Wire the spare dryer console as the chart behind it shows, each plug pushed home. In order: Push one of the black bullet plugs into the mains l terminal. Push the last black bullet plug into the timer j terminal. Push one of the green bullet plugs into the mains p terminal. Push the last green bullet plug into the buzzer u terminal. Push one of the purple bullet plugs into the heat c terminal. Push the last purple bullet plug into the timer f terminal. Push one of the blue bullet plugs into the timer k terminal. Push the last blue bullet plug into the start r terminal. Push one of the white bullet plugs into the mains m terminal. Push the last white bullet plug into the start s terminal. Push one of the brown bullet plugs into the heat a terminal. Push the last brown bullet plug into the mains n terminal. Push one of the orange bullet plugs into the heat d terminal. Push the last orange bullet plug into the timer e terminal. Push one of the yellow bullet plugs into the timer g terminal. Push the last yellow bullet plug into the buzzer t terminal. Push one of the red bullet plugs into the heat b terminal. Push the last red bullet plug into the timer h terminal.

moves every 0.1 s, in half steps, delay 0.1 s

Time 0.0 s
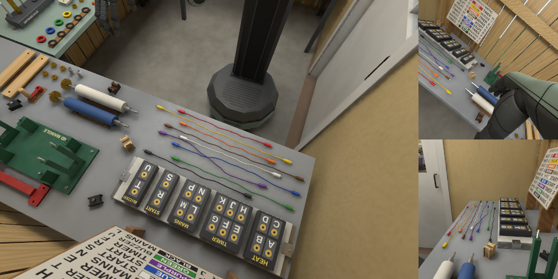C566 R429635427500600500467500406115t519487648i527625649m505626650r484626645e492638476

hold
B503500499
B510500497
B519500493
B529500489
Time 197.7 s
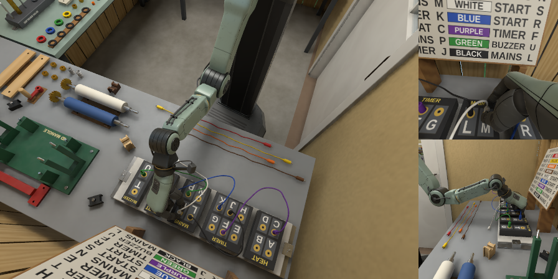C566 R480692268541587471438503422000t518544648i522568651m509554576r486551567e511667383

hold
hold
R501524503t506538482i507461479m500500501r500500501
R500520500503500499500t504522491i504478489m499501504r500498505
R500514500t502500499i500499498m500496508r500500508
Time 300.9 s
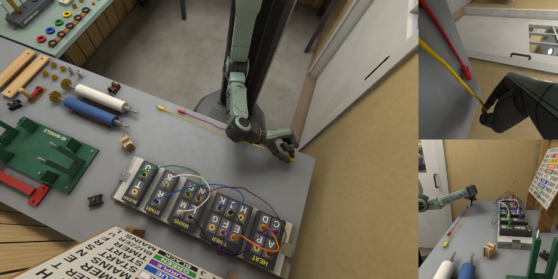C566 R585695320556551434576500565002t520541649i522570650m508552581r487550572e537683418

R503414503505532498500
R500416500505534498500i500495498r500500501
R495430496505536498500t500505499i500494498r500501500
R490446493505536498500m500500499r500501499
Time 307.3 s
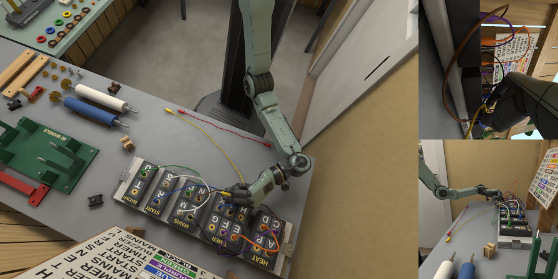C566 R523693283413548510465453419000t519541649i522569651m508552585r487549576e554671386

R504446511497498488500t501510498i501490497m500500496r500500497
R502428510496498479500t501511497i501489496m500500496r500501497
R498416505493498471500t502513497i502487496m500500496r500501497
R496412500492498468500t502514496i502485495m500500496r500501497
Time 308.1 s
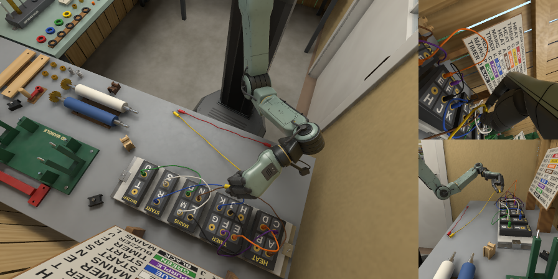C566 R523665282441581501449465421000t518542649i522569651m508553577r486551568e551669381

R478486475491498465500t503516495i503484494m500501499
R476496470492498464500t502511497i502488496
R474496466492498464500t502510497i502489497
R471496463491498465500t502512497i502487496
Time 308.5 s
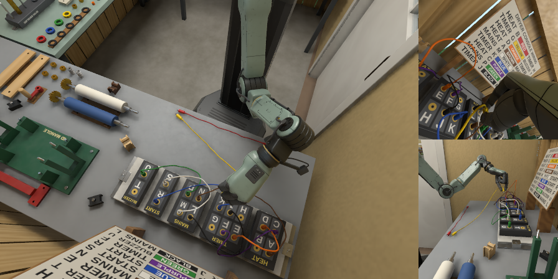C566 R519664276466594496442475422001t518542649i522569651m508554576r486551567e544666375

R468498459490498465500t502514496i502485495
R467500457488498464500t502515495i502484494
R467498457487498466500t503517495i503482494
R469500457487496466500t503518494i503481493
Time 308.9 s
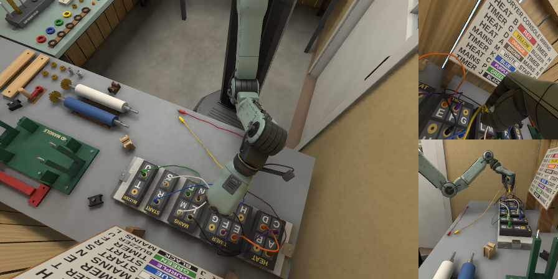C566 R513664266492599488438485423001t518542649i521569651m508554576r486551567e535662369

R471504463485496465500
R473512468483498466500
R478528477483498466500
R482546485484498467500
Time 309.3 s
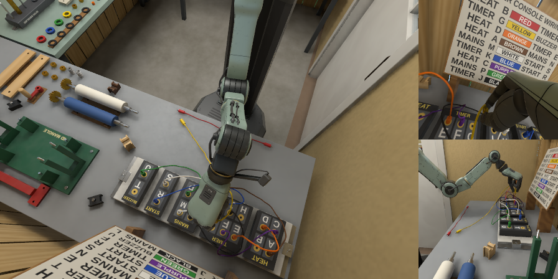C566 R508666258518596477437493422001t518542649i521569651m508554576r486551567e526661369

R488564492484498467500
R492574499485498469500
R495572502489498475500
R499562502490500482500
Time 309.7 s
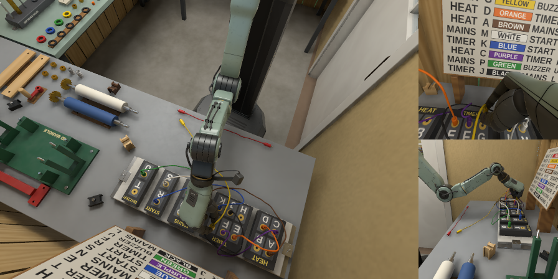C566 R507680257540586469438500422001t518542649i521569651m508554576r486551567e521666377

R499544502493500490500
R499526502t503516495i503484494
R499514502501500498500t502514496i502485495
Rt503516495i503484494
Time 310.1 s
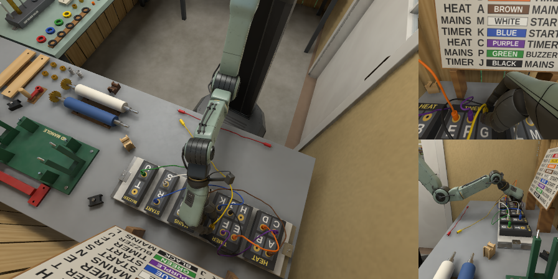C566 R507686257544584467438501421001t518542649i521569651m508554576r486551567e521668380

Rt503517495i503482494
Rt502518494i503481493
R498502499t503518494
R499508497
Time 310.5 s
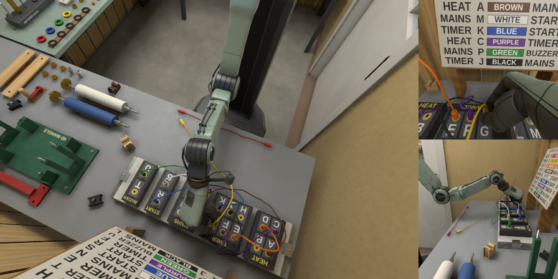C566 R507687257544584467438501421000t518542649i521569651m508554576r486551567e521668380

R498512495503500499500
R499514497
R498516499
R497516501
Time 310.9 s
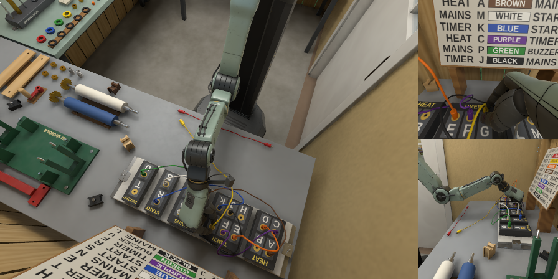C566 R507689256543584468438502422000t518542649i521569651m508554576r486551567e521668379

R497514501
hold
hold
hold
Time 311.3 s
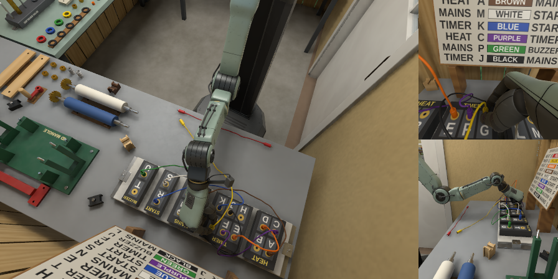C566 R507689256543584468438502421000t519542649i521569651m508554576r486551567e521668380

R500512500t503528490i505471488m500499501r500500502
Rt505541481i508459478
R499516502t506543479i509457476m500500501r500500501
R499520502
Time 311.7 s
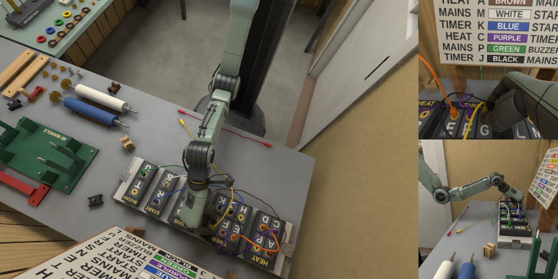C566 R507690256543584468438502421000t519543649i522568651m508553576r486551568e521668380

R499524502m500501499
R499528502
R499532502
R499536502
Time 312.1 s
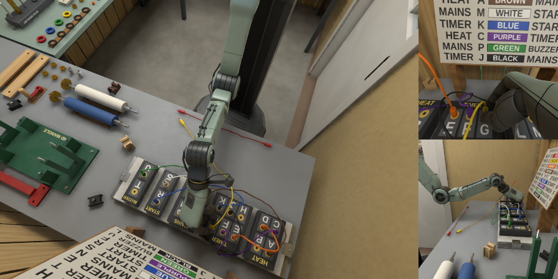C566 R507691256543584467438501421000t520543649i522568651m508554576r486551568e522668380

R501540503
R501540503
hold
hold
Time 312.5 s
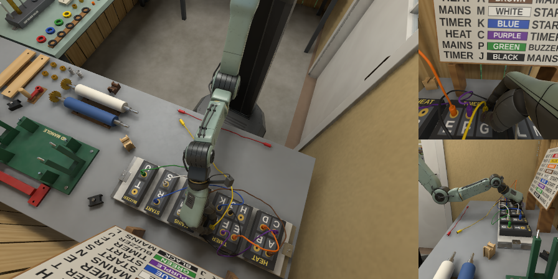C566 R507692256543584467438501421000t520543649i522568651m508554576r486551568e522668380

hold
R499530502t505539482i508461479m500499501
R500526500503500499500t502521491i503479490m500498504r500499505
R500518500t501500499i500501498m500500507r500498510
R499508502501500498500t500492500i499510499m500499508r500499509
R497500503t500491501i499511500r500499508
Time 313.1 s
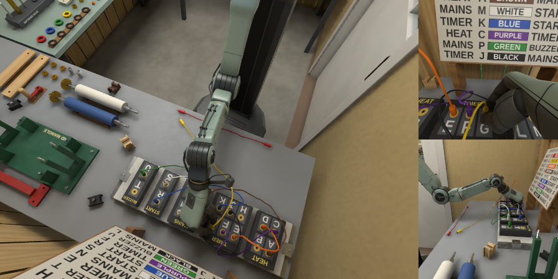C566 R507692256542585468439501421003t520540648i521571650m508553582r486549576e522668381

R494488504499500497500t500492500i499510500m500500503r500500507
R487472509t500497500i499504500m500500503
R481456513i500499500r500500504
R477442516503500503500t500501500m499500503
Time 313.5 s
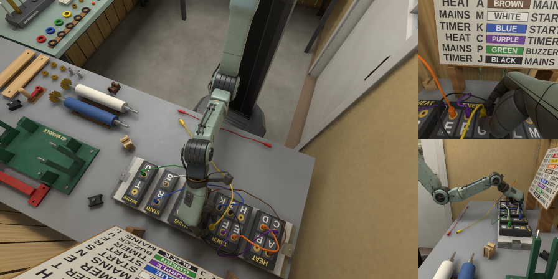C566 R504685259542585468438501421013t520533649i520579650m508553587r486548583e521668380

R480434515508500510500t500501500m499500503r501500500
R490440507514500517500r500500499
R500450500520498524500r500500497
R504456495523498528500
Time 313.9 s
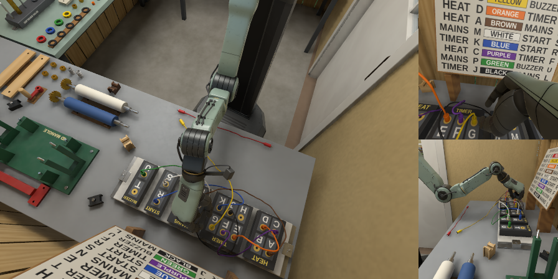C566 R502674260532592476438501421012t520534649i521578650m508552589r487548582e520663374

R507458494524498529500r500500498
R506462496526500529500
R506466496525500531500
R507476494524498530500
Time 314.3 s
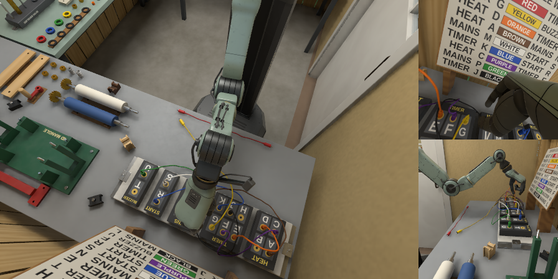C566 R502665260507600496439501421012t520534649i521578650m508552589r487548580e524654362

R506486496524498529500
R501492512524500529500
R499498530524500529500
R493502558523500528500
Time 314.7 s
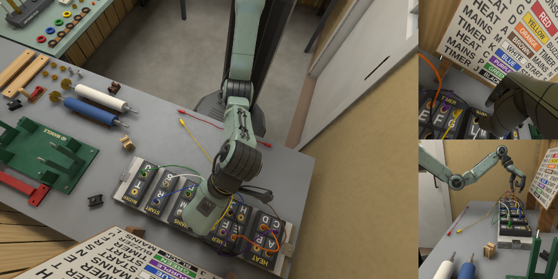C566 R501664264488599512438503421012t520534649i521578650m508552589r487548580e530650357

R487502582522502525500
R482502597522502523500
R482504604521502522500
R482506604521502522500
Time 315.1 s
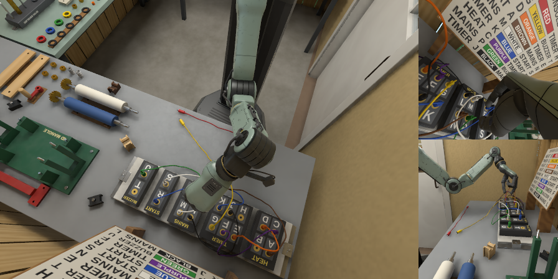C566 R497664285471592527437503422012t520534649i521578650m508552589r487548580e534658365

R483510602519502522500
R482522599520502520500
R482534599520502520500
R481546595518504519500
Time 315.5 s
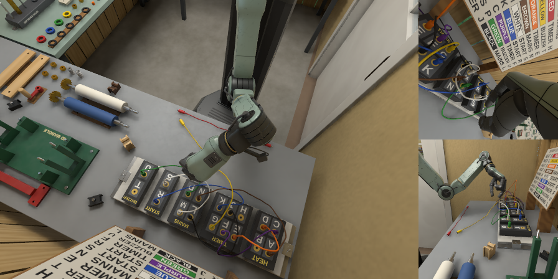C566 R492668308458582539436503423012t520534649i521578650m508552589r487548580e536669379

R483556591518504519500
R484562589516504518500
R485564587514504517500
R482564588516504518500
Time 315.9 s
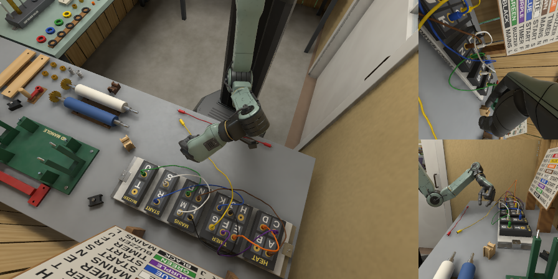C566 R488680328448570549433502426012t520534649i521578650m508552589r487548580e537679399

R483564587516504518500
R483564587514504517500
R484562585512504517500
R482558580511504514500
